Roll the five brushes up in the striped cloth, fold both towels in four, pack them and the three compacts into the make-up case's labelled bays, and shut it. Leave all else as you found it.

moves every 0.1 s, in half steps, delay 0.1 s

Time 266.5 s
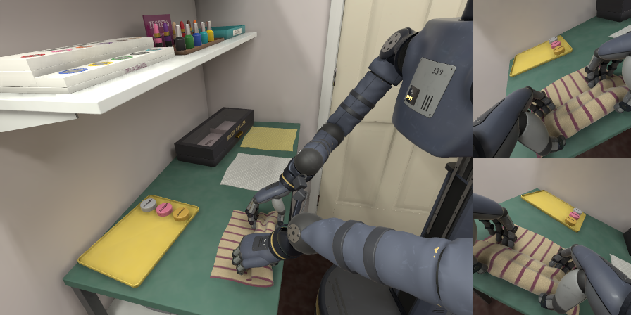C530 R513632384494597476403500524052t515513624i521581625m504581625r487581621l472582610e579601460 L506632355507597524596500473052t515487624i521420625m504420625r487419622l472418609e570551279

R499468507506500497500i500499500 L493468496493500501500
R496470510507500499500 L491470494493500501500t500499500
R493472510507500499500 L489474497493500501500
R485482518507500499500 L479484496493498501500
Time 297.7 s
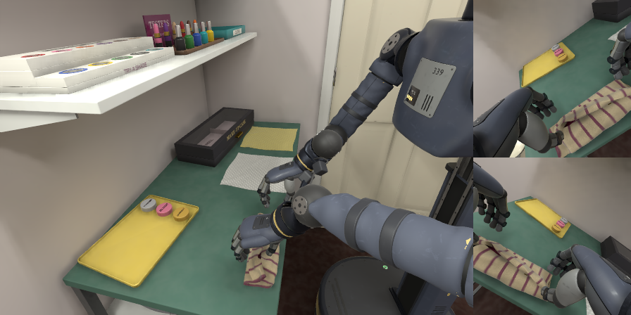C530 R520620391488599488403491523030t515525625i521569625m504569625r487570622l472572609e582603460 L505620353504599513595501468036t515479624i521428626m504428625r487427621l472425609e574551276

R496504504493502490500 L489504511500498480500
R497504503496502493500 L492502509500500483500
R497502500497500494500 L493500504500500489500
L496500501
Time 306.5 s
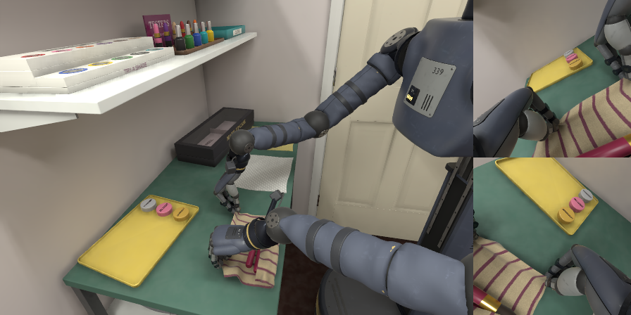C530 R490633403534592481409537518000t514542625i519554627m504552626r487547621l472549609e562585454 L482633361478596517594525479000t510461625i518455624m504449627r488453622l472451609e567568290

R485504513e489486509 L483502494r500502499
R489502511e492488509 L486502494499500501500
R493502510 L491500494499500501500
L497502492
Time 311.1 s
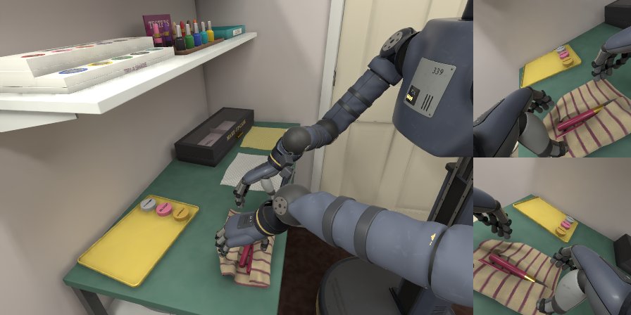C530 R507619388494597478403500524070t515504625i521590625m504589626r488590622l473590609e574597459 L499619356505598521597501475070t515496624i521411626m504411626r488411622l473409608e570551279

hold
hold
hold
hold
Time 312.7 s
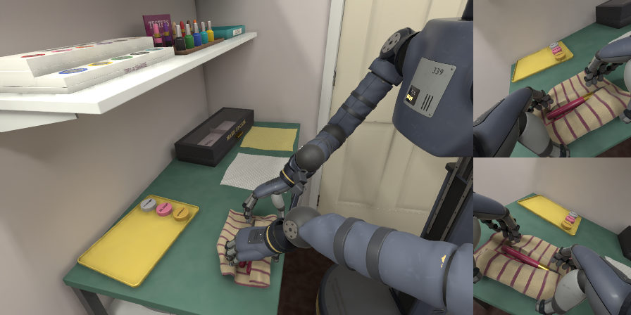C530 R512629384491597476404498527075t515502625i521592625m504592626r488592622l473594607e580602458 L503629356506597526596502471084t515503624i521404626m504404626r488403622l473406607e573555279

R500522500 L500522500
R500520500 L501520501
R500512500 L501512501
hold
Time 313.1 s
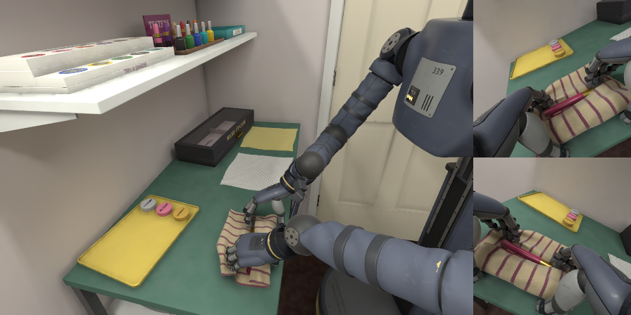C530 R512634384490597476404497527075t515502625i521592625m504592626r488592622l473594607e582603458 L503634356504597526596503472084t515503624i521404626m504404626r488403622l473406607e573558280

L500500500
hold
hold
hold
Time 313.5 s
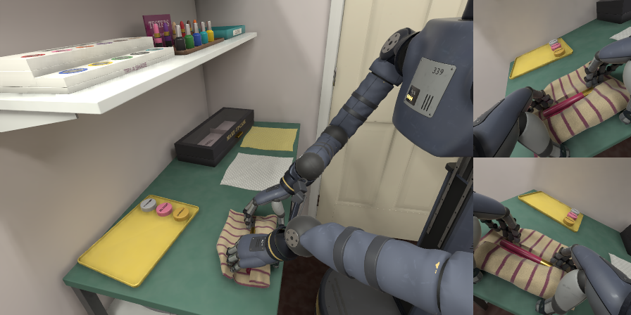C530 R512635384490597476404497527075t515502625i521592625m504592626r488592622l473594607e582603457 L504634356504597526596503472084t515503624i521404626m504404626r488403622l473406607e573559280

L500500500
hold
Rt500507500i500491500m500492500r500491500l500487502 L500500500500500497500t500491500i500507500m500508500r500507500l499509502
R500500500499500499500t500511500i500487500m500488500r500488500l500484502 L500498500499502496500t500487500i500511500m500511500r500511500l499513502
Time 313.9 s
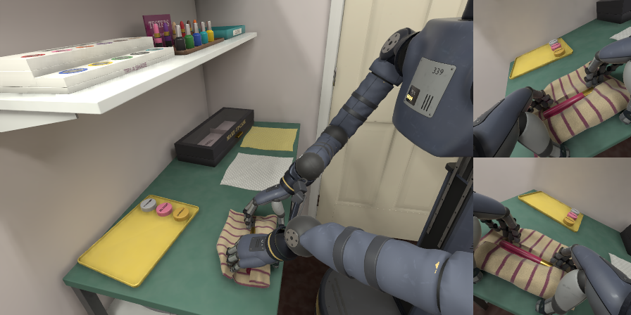C530 R512635384490597476404497527075t515502625i521591625m504592626r488592622l473594608e582603457 L503634356505597526596503472084t515503624i521404626m504404626r488403622l473406607e573558280

R500500500499500496500i500488500m500488500r500488500l500486501 L499498501499502493500t500488500m500512500r500511500l499513501
R501498501499500496500t500510500m500489500r500490500l500496500 L499498501497502492500t500488500i500510500m500512500r500511500
R499498501499498496500t500509500i500495500m500494500r500495500l500498500 L497498500497502492500t500489500i500511500m500512500r500511500l500500499
R500498500499498496500t500504500i500499500m500499500r500495500l500498500 L500498500497502492500i500510500m500505500r500511500l500502500
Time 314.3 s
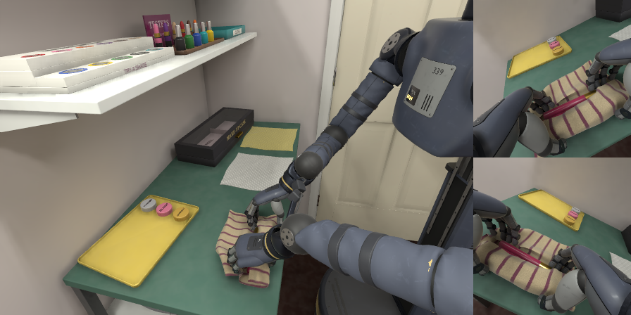C530 R512634384493597475404500527052t515512625i521579625m504579626r488578622l473578609e581602457 L503634356510597524596498471055t515488624i521417626m504418626r488416622l472421609e571557281

R500500500499498496500t500504499i500496500m500498499r500499500l500496500e493494504 L499498501499502493500t500497500i500501500r500507500
R500500500499500496500t500511498i500493499m500495498r500498500l500496500 L499500501499502493500t500489499i500504499m500504499r500505500l500504500
R500500500499500496500t501518497i500489498m500493498r500497499l500497500 L499500501497502492500t501482497i499507498m500507498l500503500
R500500500499498496500m500493499l500497500 L500498500497502492500t501482497i499508499
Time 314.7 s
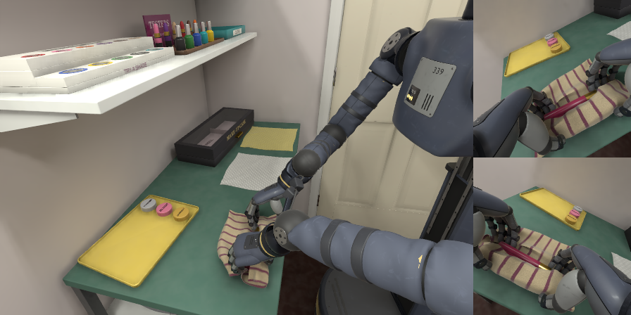C530 R512634384496597474404503526049t515513624i521577625m504578625r487577622l472575609e580602458 L503633356515596523595493470049t516485624i521422626m504421626r488425622l472423609e569555282

Ri500491499m500494500l500497500 L500500500499502493500t500490498i500505499m500506499r500503500l500503500
R501504501500500494500t500508499i500494500m500495500r500499500l500497500 L500504500497504492500t499497500i500502500r500504500l500503500
R503506500500500494500t499505500i500496500m500496500 L497504500497504492500i500503500l500503500e486490509
R501508499500498494500i500495500l500498500 L499502501497502492500
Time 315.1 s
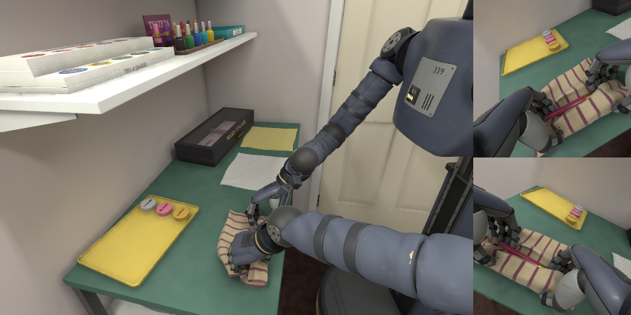C530 R512633384498596473403505526041t516518624i521574625m504575625r487575621l472571609e580601458 L503633356520596521594487468038t517477624i521425625m504424625r488428622l472427609e567554283

Rm500496500 L500502500497502492500t499495499m500505500r500502500l500502500
Rt500507499 L500500500499502493500i500503500r500502500
Rt500508499m500495499l500499500 L499500501499502496500t499496499i500501500
L499500501t499497500i500501500r500502499l500501500
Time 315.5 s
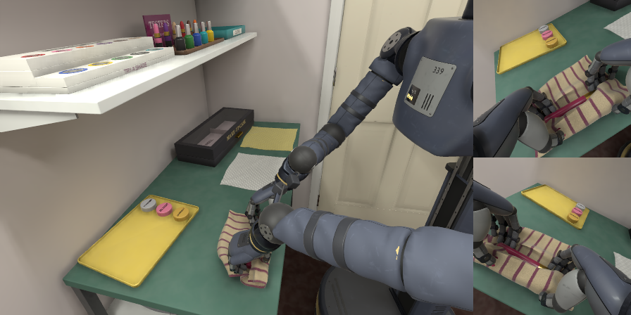C530 R512633384501596473403507525043t516515624i521573626m504574626r487575621l472569609e579601458 L503632356527595518592480467035t516477624i521427625m504427625r487431622l472429609e564553285

R501504501i500495499 Lr500502499l500502500
Rt500507499i500496499 Lt500499500
Rt499506499m500496499
Rt499506500 Lr500502500
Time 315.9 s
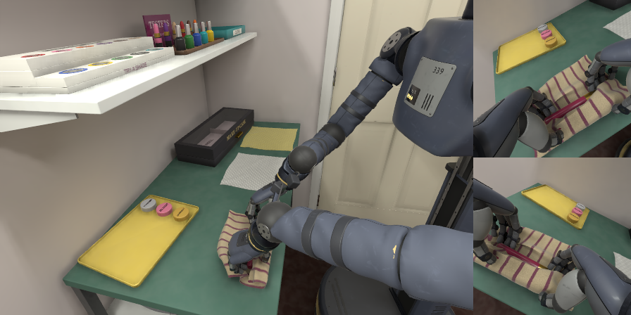C530 R512633384501596473403508524043t516515624i521572625m504574625r487575621l472569609e579601458 L503632356527595518592480466035t516477624i521428625m504428625r487432621l472431609e564553285

Lt499500500
Rt499508500
Lr500501500
hold
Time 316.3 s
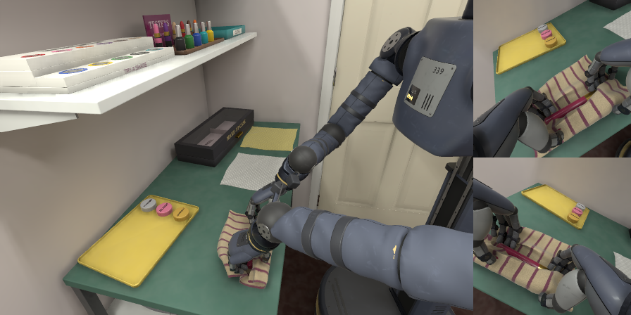C530 R512633384501596473403508525043t516515625i521572625m504574625r487574621l472569609e579601458 L503632356527595518592480466036t515478624i521428625m504428625r487433621l472431609e564553285

Rt499507499
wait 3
L500500500
Rt499505500i500499500m500499500r500501500l500503500 Lt500501500i500498500m500499500r500497500l500497500
R501502501t499502500i500504500m500503500r500504500l500509500 L500498500t500505500i500495500m500495500r500494500l500491500
R501500501t499500500i500506500m500505500r500505500l500512500 L500496500t500507500i500493500m500493500r500488500l501489500
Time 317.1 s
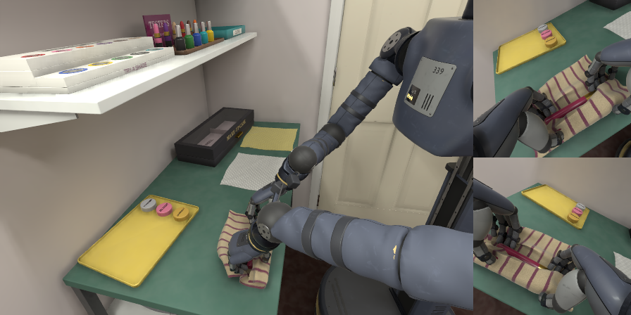C530 R512633384501596473403508525044t516514624i521573625m504574626r487575621l472570609e579601458 L503632356527595518592480466037t515479624i521427625m504427625r487432622l472430609e564553285

R500490500500500497500i500506500m500505500l500510500 L499488499499500499500l501490500
R499478501501500496500 L499478499497500500500r500493500
R499472501503500494500 L500474500l500498500
R500472503503500494500 L500476500497500500500
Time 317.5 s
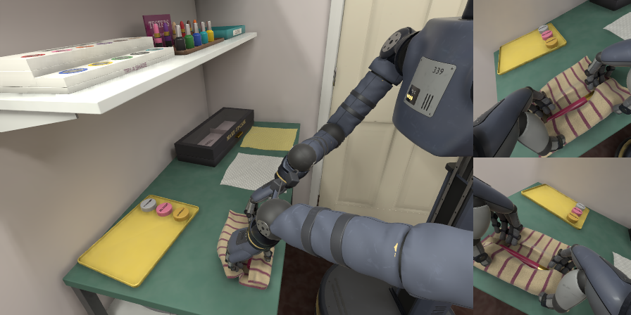C530 R512631384502596473404509525049t515515624i521579625m504579626r487579621l472581610e579600457 L503630356527595517592479467049t515485624i521421625m504421625r487421622l473419610e564552285

R499472501501498493500 L499476499497500500500
R499474501501498493500 L499476499496500501500
R499482513504500493500 L496482490493500501500
R500490523508500491500 L490490482490498501500
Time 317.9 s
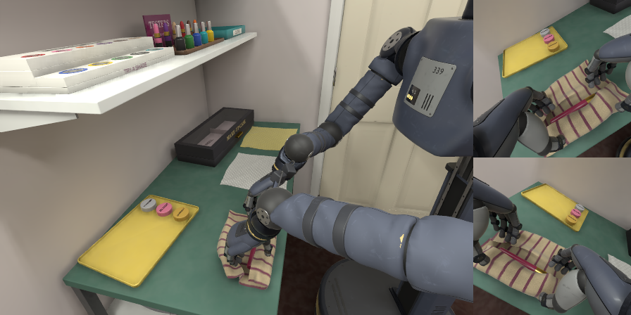C530 R512625384507597475404514524050t515515624i521580625m504580626r487579621l472582610e576598456 L503625356527595515592479467050t515486624i521421625m504421625r487420622l473418610e564549284

R499492530511498491500 L487492479489500503500
R499494530511498491500 L487494479487500504500
R499494530510500490500 L487494479487500504500
R500494528510500490500 L489494480489500503500
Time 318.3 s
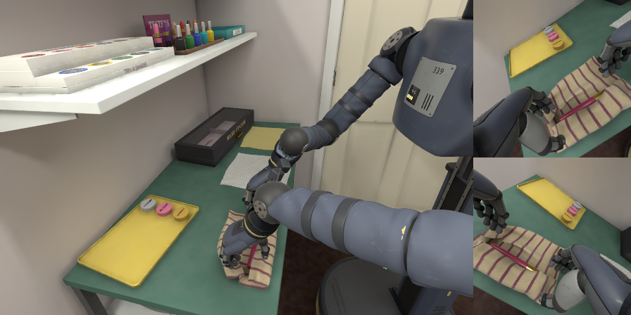C530 R512623390513597482405518525050t515515624i521580625m504580626r487579621l472582610e573596457 L500623351525597508593479469050t515486624i521421625m504421625r487420622l473418610e564548284

R500496517 L493496487493500501500
hold
hold
hold
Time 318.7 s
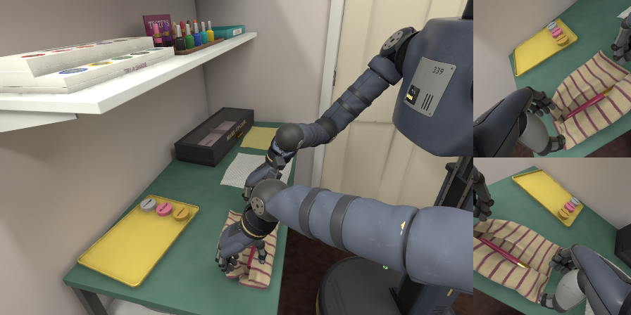C530 R512623394518597486406521525050t515515624i521580625m504580626r487579621l472582610e572595458 L499622348523597502593478471050t515486624i521421625m504421625r487420622l473418610e564547284

R500506500501500499500t500506500i500495500m500495500r500495500l500496500 L503508500501500507500t500494500i500505500m500505500r500505500l500503500
R500514500500500497500 L507516499503500511500
R500518500499498496500t500506500i500495500m500495500e497500506 L508520497503500511500m500505500r500505500l500503500
R499518501t500504500i500495500m500495500r500496500l500496500 L510520499504500513500t500496500i500505500m500504500r500505500l500503500e513504490
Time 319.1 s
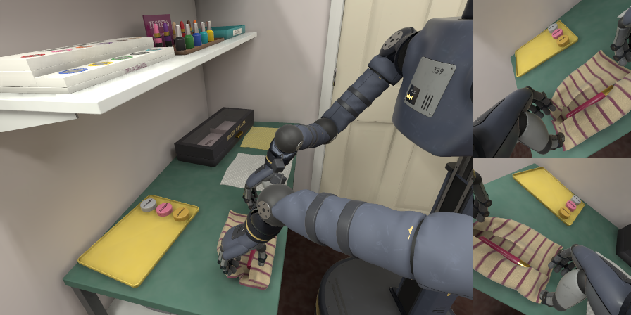C530 R512625394519597486406522525041t515520624i521575625m504575626r487575621l472578610e572596458 L499624348518598504594484470041t515481624i521425625m504425625r487424622l473421610e565548283

R497518503500500497500t500503500i500498500m500498500l500495500 L508520500504498513500i500502500m500501500r500503500l500505500e517508489
R500518503499500496500i500497500m500497500l500498500 L507518499504498513500i500502500m500502500l500501500e514510491
R501518501t500505499i500497499m500498499r500499500l501498500 L510520499503500511500t500496500i500502500l500503500e517516491
R501518501500500497500t500499500i500499500m500499500 L508520497501500513500t500490498i500505499m500504499e517516491
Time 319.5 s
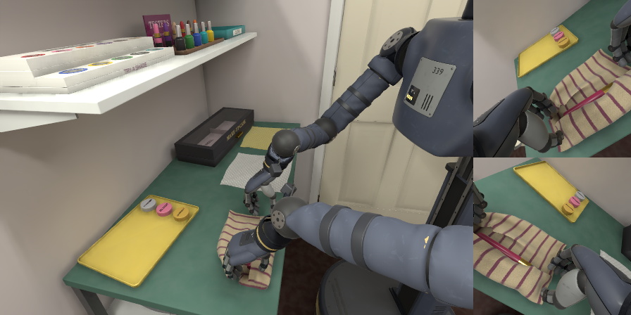C530 R512629394522596485406525524033t515523624i521571625m504571625r487572621l472574610e572596459 L501629348508599507595494471035t515478624i521428625m504428625r487428622l473424610e569551280

R499518501500498497500t500499500 L508520497504498513500t500498500i500501500m500501500
R499516501499498496500 L508520500504500513500t500503500
R499510501 L506512500
Lm500499500
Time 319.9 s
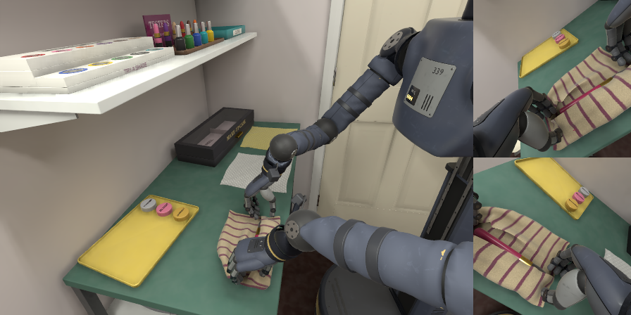C530 R512632394525596485407528524034t515523624i521571625m504571625r487572621l473573610e573596458 L502633347500600509596502471032t515476624i521429625m504429625r487428622l473426610e572554279

Ri500499500
hold
hold
Rt500504500i500495500m500495500r500496500l500496500 Lt500496500i500504500m500504500r500505500l500504500
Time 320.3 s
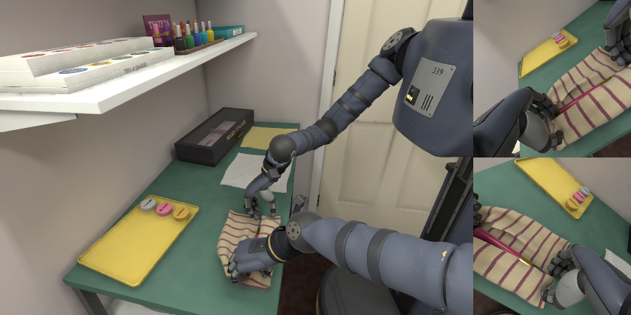C530 R512632394524596485407527524033t515523624i521571625m504571625r487572621l473573610e573596458 L502633347500600509596502471034t515478624i521429625m504429625r487428622l473426610e572554279

L500498500501498501500
Rt500504500i500495500m500494500r500496500l500496500 Li500504500m500504500r500505500l500504500
R500498500501500501500t500504500i500495500m500494500r500496500l500495500 L503498500500500503500t500496500i500504500m500505500r500505500l500505500
Rt500504500i500495500m500494500r500496500l500495500 Li500504500r500505500l500505500
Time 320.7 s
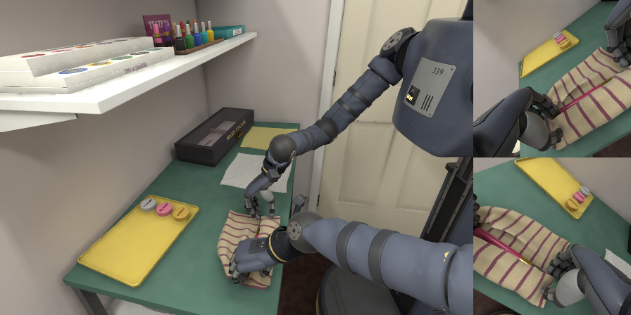C530 R512632394524596485407527524024t515527624i521565625m504566626r487568621l473569610e573596458 L502633347499600509596503471026t515474624i521433625m504433625r487433622l472430610e573554278

Rt500504500i500495500m500494500r500496500l500495500 L500498500500500503500t500497500i500504500m500505500r500505500l500506500
R500498500499500501500t500504500i500494500m500494500r500496500l500494500 Lt500497500i500504500m500505500r500505500l500506500
Rt500504500i500494500m500494500r500496500l500494500 L500498500501500501500t500496500i500504500r500505500l500506500
Rt500504500i500494500m500494500r500496500l500494500 L501498501501500501500i500504500m500505500r500505500l500506500
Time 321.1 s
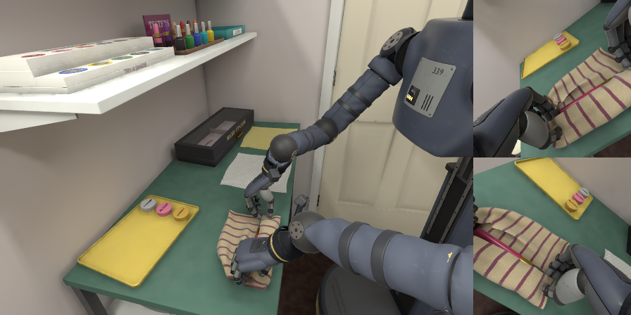C530 R512632394523596485406526524011t515532624i521558626m504557626r487562621l472561610e573596459 L502632347498600510596505471016t515470624i521439625m504440625r487440622l472439610e574554278

Rt500504500i500494500m500494500r500496500l500494500 L501498501500500503500t500496500i500505500m500505500r500506500l500506500
R501498501t500504500i500494500m500494500r500496500l500494500 L500498500500500503500t500496500i500505500m500505500r500506500l500506500
R501498501501500501500t499504500i500494499m500494499r500496500l500494500 Lt500496500i500505500m500505500r500506500l500506500
Rt499504500i500493498m500494499r500496500l500494499 L500498500501500501500t500496500i500505500m500505500r500506500l501506499
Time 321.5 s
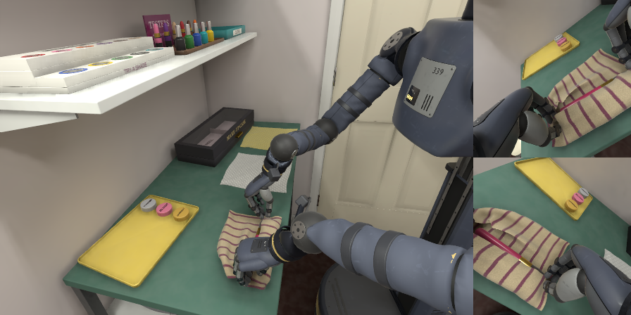C530 R512632394523596485406526524001t516536624i521552626m504551626r487558621l472555610e573596459 L502632347496599510596507471007t515466624i521444625m504445625r487446622l472445610e574554278

Rt500505500r500496500l500495499 Lt500496500i500505500m500505500r500506500l501505499
Rt500505500i500501500m500502500r500496500l500501500 Lt500496500i500505500m500505500
Rt500503499i499501500r500496500 L501500501t500495500i500506499m500505500
Rt501510496i499495498m501497499r500493500l500499500 Lt500495500
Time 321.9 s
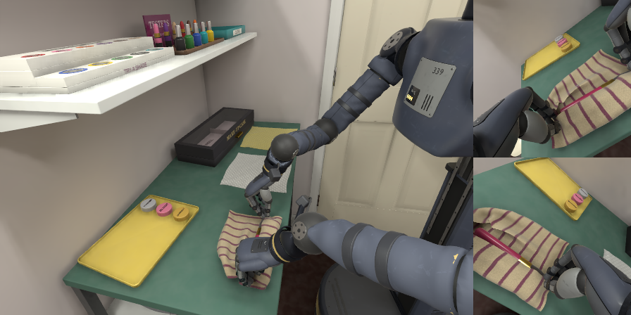C530 R512632395523596486406525524000t515539625i522550625m503548625r487553621l472551609e573596459 L502632347496599510596507471000t515463625i521448626m504450626r487452622l473451609e574554277

Rt502516493i499489496m501493498 Lt500494500
Rt503519492i499487495m501492497 L500500500t500492499
Lt501490497i499506498m500503499
Lt501482493i499511496m500505497
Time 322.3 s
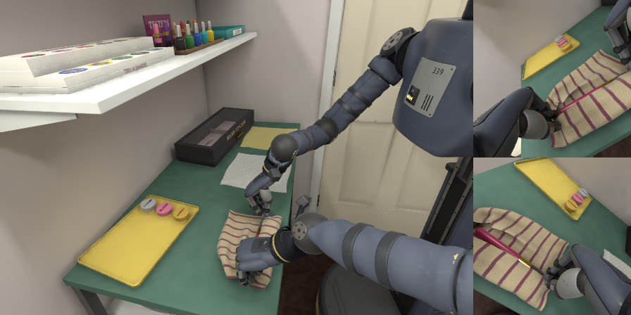C530 R512632395523596486406526524000t515543623i523549625m504546625r487547621l472549609e573596459 L502632347496599510596507471000t515461626i521449626m504452626r487453622l473451609e574554277

L500498500t502477490i499514494m500507496
R500496500t502517493 L499496501
R499492501 L497492500
R497490500 L496490501
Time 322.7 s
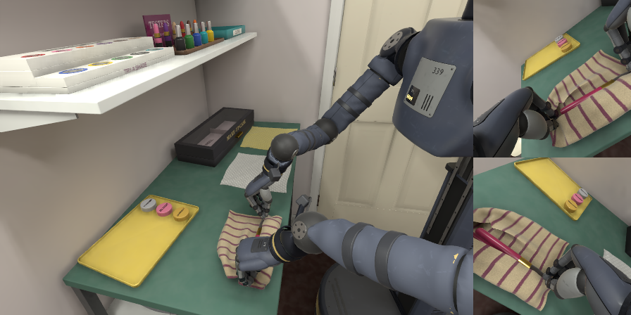C530 R512631395523596486406526524000t515543623i524548625m504546625r487547621l472549609e573596459 L502631347496599510596507471000t514455623i525452625m503455624r487453622l473451609e574554277

R497488500 L496488501
R499488501 L497488503
R499490501 L499490501
R499494501t501509497i497496498m500501499r500504500l501504500 L499494501
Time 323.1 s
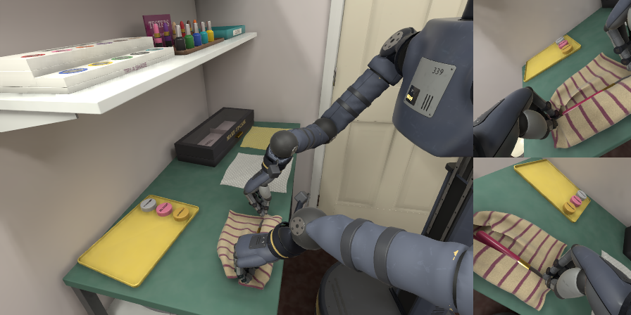C530 R512629395523596486406526524000t515543623i524549625m504546625r487547621l472549609e572596459 L501629348496599510596507471000t514454623i525453625m503455624r487453622l473451609e574553277

L497496500m502504498
R500498500t501506498i497497498m500501499l500503500
Rt501503500i499497499m500500499
Rt501501499i500498499m500501500 Li495509496
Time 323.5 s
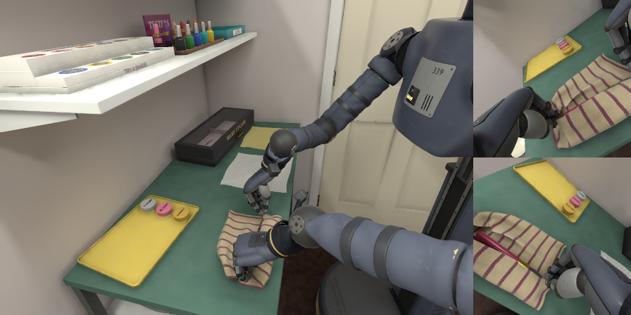C530 R511628395523596486406526524000t514543623i521551626m504549625r487550621l473553609e572595458 L501628348496599510596507471000t514452622i525453624m504453625r487453622l473451609e574553277

Rm501500500
Rm500499500
Rm500499500
Li496512495
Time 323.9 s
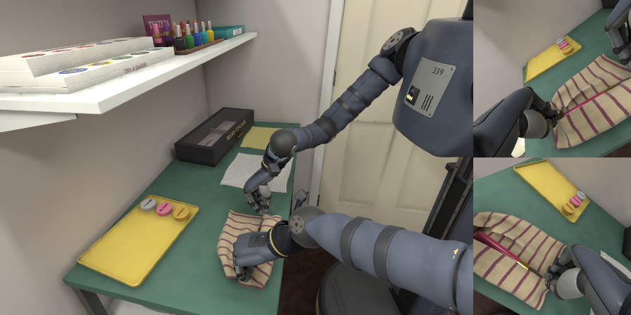C530 R511628395523596486406526524000t515542623i522551625m504549625r487551621l472553609e572595458 L501628348496599510596507471000t514451622i524451625m504452625r487453622l473451609e574553277

Rt500502500
hold
hold
Lt504487494
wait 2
R506498500501502507500t500497500i500503501m500505501r500505501l499505501
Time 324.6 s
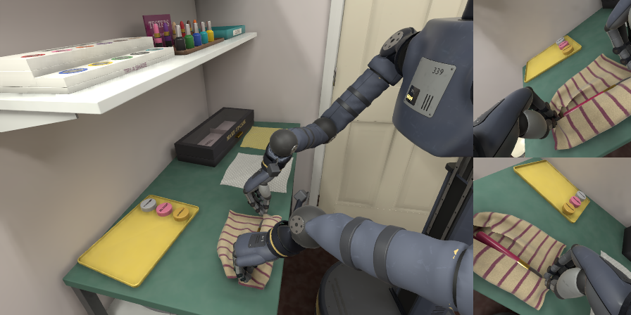C530 R511628395523596486406526524000t515542624i522551625m504549625r487551621l472553609e572595458 L501628348496599510596507471000t513451622i521451625m504452626r487453622l473451609e574553277

R513494499504502513500t500487500i501513501m500513500r500514501l499511501
R516494499504502516500t500481501i500516501m500518502r500519501l500519500
R516494499503500514500i499516500m500518500r500513500
R511498500501500510500i499510499m500511500r500509499
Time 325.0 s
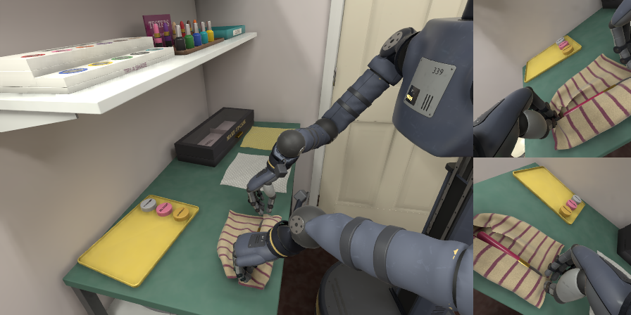C530 R513627395514598488405516525020t514528624i522564626m504563626r487566622l471567610e574597460 L501628348496599510596507471000t513451622i521451625m504452626r487453622l473451609e574553277

R506500500503500506500r500504499l501505500
R501500499
R501500499500500503500i500501500
R501500499500500503500
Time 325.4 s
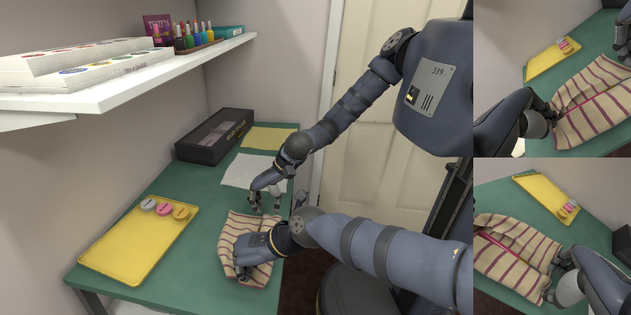C530 R514627394510599489404512526033t515522625i521571625m504571626r487571621l472574609e575598460 L501628348496599510596507471000t513451622i521451625m504452626r487453622l473451609e574553277

R503500500
R503506500501502501500
R501516501
R500520500
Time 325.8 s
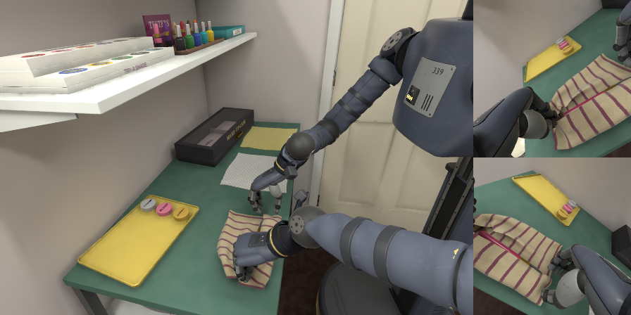C530 R515628394508599489404511526034t515522625i521571625m504571626r487572621l473574609e575598460 L501628348496599510596507471000t513451622i521451625m504452626r487453622l473451609e574553277

R500520500
R501518501
R501518501
hold
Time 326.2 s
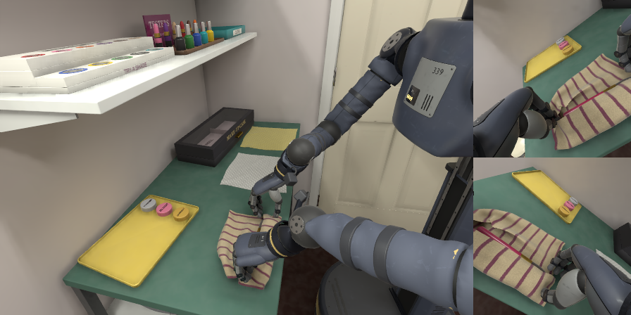C530 R515632394508599490404511526034t515522625i521571625m504571626r487572621l473574609e577599460 L501628348496599510596507471000t513451622i521451625m504452626r487453622l473451609e574553277

R500504503
hold
hold
hold
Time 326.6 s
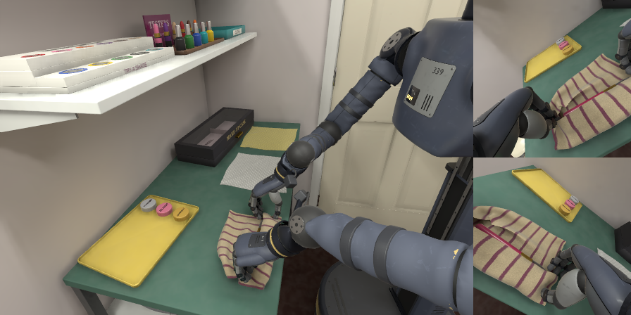C530 R515633395508599490404511526034t515522625i521571625m504571626r487572621l473574609e577600461 L501628348496599510596507471000t513451622i521451625m504452626r487453622l473451609e574553277

R500500500500500503500t500507500i500495500m500494500r500495500l500496500
hold
R501498499i500494500m500494500r500495500l500496500
Rt500506500i500494500m500494500r500495500l500495500
Rt500505500i500494500m500494500r500495500l500495500
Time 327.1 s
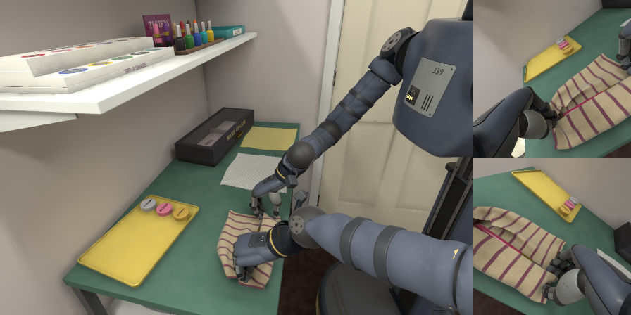C530 R515633395507599490404509526022t515528625i521566626m504566626r487567621l472570609e577600461 L501628348496599510596507471000t513451622i521451625m504452626r487453622l473451609e574553277

R500500500500500503500t500505500i500494500m500494500r500495500l500495500
Rt500506500i500494500m500494500r500495500l500494500
R503500500t500506500i500494500m500494500r500495500l500494500
R503500500501500501500t500506500i500494500m500494500r500495500l500494500
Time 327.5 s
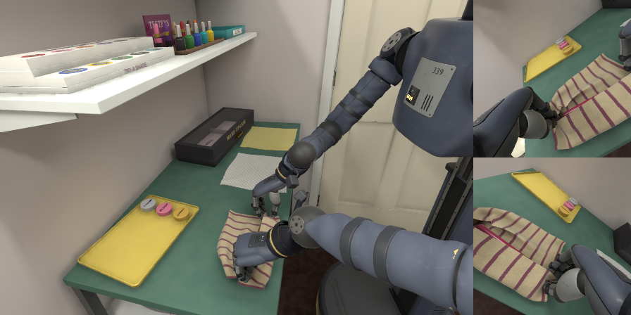C530 R515633395506599490404508526010t515534625i521559626m504559626r487561622l472564610e578600461 L501628348496599510596507471000t513451622i521451625m504452626r487453622l473451609e574553277

Rt500506499i500493499m500494499r500495500l500494500
Rt500506499i500493499m500494499r500495500l500494500
R500500500500500503500t500507500i500493499m500494500r500495500l500494500
Ri499499500m500495500r500495500l500494500
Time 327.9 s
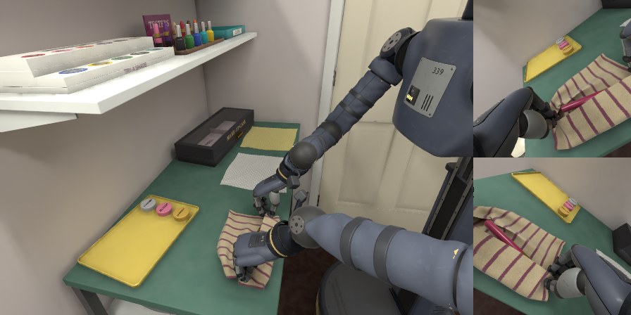C530 R515633395505599490404507526000t515540625i522553626m504551625r487555622l472557610e578600461 L501628348496599510596507471000t513451622i521451625m504452626r487453622l473451609e574553277

R500500500500500500500t501506499i499498499m500498499r500494500l501494500
Rt501512497i499491497m500495498r500495500
R500498500t502515495i499489496m501494497
hold
